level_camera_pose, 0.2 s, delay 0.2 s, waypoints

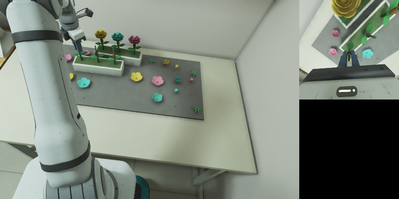R -271 605 644, 0 100 3, 70 2 -72, 12. Base. Camera 738, 7 84 54, 100 -8 0
R432651411500600503570502428012 B500500500

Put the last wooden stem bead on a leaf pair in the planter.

R432653411501600503570502428022
